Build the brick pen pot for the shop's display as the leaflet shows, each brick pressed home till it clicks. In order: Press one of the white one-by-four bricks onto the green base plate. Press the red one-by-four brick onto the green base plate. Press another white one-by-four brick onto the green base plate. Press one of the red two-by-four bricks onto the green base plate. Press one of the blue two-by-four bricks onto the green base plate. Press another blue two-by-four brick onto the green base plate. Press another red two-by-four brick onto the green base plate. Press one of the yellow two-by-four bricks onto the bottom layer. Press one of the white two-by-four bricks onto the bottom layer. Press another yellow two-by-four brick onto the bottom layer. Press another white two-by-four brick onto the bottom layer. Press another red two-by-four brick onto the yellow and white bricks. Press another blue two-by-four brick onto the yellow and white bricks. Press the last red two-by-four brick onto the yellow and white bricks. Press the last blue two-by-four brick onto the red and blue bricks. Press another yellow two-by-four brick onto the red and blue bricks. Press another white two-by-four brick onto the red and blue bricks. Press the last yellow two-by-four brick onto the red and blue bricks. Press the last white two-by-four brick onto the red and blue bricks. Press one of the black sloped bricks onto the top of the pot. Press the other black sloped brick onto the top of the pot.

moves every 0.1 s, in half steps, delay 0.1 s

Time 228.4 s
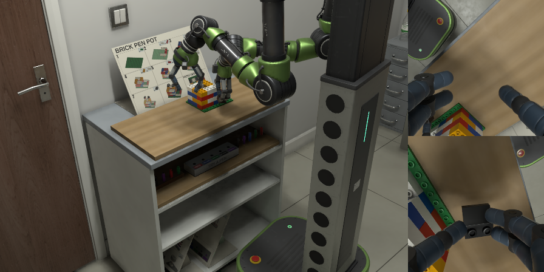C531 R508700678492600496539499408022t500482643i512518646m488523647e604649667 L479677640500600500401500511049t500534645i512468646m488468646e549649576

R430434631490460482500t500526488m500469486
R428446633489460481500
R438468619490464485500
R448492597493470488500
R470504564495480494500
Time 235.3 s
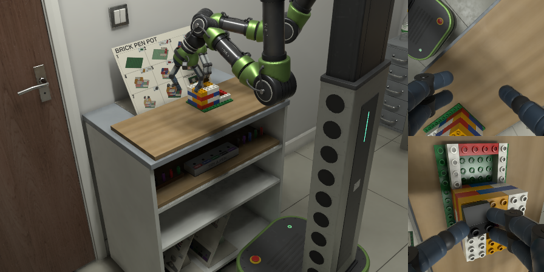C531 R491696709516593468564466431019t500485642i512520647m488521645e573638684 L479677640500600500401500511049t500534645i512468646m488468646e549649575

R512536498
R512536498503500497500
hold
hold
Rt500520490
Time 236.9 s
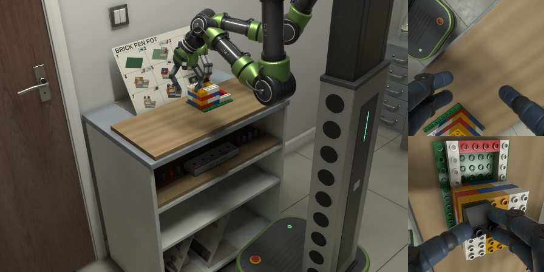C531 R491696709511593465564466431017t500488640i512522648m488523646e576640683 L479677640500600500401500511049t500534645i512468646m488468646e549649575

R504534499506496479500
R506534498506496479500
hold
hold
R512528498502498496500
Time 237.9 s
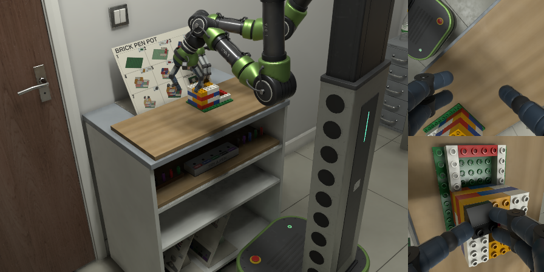C531 R490698709520592465562461432017t500489640i512523648m488524646e570636685 L479677640500600500401500511049t500534645i512468646m488468646e549649575

R512530498488500502500
R510528497
hold
hold
hold
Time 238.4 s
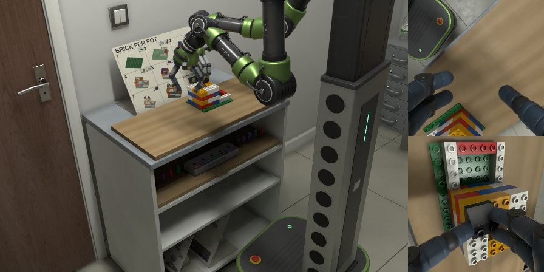C531 R490698710519589460561457434017t500489640i512523648m488524646e569636687 L479677640500600500401500511049t500534645i512468646m488468646e549649576

R512512495504500505500t500514493i500478491m500478493
R512500495505500506500t500505498i500492498m500492498
R512496495508500509500t500499500i500501500m500501500
R511492494509500514500t500499500i500503500m500502500
R509490495509500514500t500498500i500505500m500504500
R509486495t500497500i500506500m500504500
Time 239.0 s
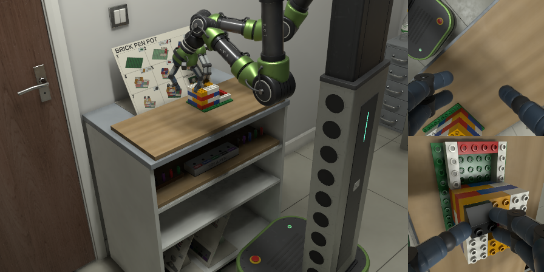C531 R491698710516591462563461433021t500486640i512523648m488525646e573638685 L478677640500600500401500511049t500534645i512468646m488468646e549649575

R509470498505502506500t500483503i500514499m500513500
R516458500505502503500t500478504i500510499m500509500
R550460507511504501500t500479504i500506499m500505500
R591474515518506500500t500491502
R626496523524508498500t500499501
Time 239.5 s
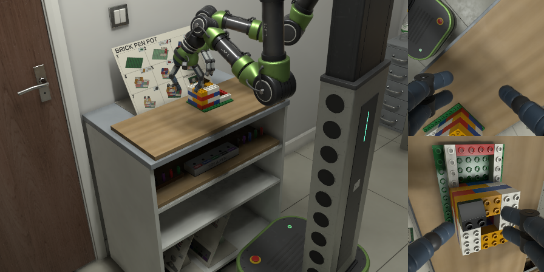C531 R495692710511594467563468430055t500463645i512535647m488536646e582642681 L479677640500600500401500511049t500534645i512468646m488468646e549649575

R644512526527508498500
R651526525529508497500
R651534525530510499500
R650538527530510499500
R648538525530510499500
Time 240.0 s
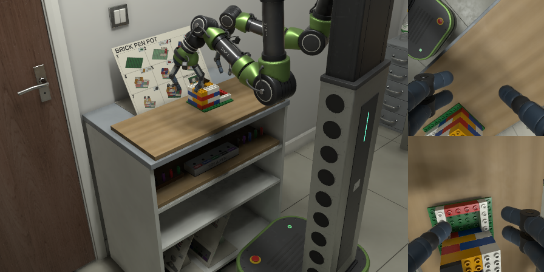C531 R520694715510598483559480422054t500464645i512535647m488535646e602648673 L479677640500600500401500511049t500534645i512468646m488468646e549649575

R650538527531510500500
R647538523531510500500
R633534522528508500500
R611528517523506499500
R571518511516504500500
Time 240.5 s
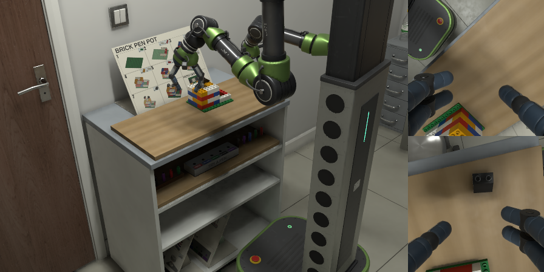C531 R550703721509600504553498415054t500465645i512535647m488535646e629648658 L479677640500600500401500511049t500534645i512468646m488468646e549649576

hold
hold
hold
R503500500
hold
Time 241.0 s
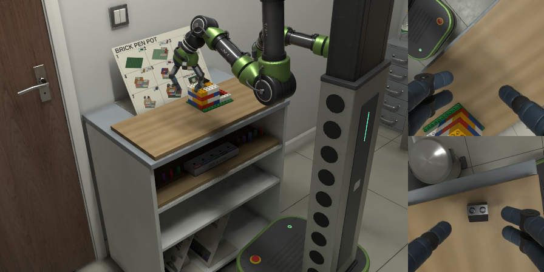C531 R557704723509599509552503415054t500465645i512535647m488535646e633647655 L479677640500600500401500511049t500534645i512468646m488468646e549649576

R502504499t500504500i500496500m500496500
R502532499t500505500i500495500
R502562499t500505500i500495500m500495500
R503576500t500505500i500495500m500496500
R503572500t500505500i500495500m500495500
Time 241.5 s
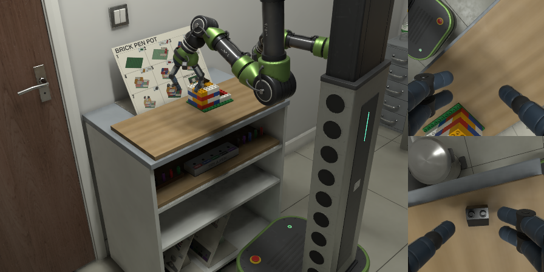C531 R557712723509599508552502415044t500470645i512530647m488531646e632647655 L479677640500600500401500511049t500534645i512468646m488468646e549649576

R502548499t500505500i500495500m500496500
R502526499t500505500i500495500m500496500
Rt500505500i500495500m500496500
Rt500505500i500495500m500496500
Rt500505500i500495500m500496500
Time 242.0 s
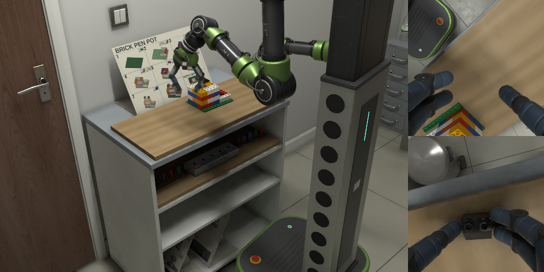C531 R557718723509599509552503415030t500477645i512523647m488525646e632647656 L479677640500600500401500511049t500534645i512468646m488468646e549649576

R502496499t500499500i500499500m500496500
R502476499t500499500m500499501
R502458499t500513496i500490497m500492498
R502458499t500527489i500481493m500483494
Rt500534482i500473489m500475490
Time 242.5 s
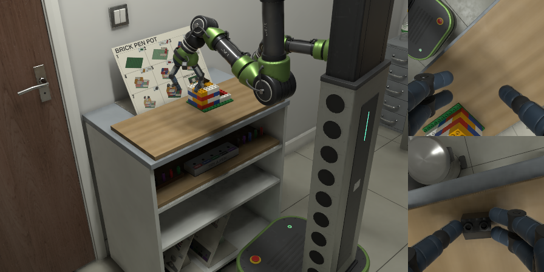C531 R557713723509599509552503415026t500479645i512522647m488523647e632647655 L479677640500600500401500511049t500534645i512468646m488468646e549649576

R502488499t500531483m500475490
Ri500471488m500474489
Rt500529485
hold
R497496497
R481476493500498500500
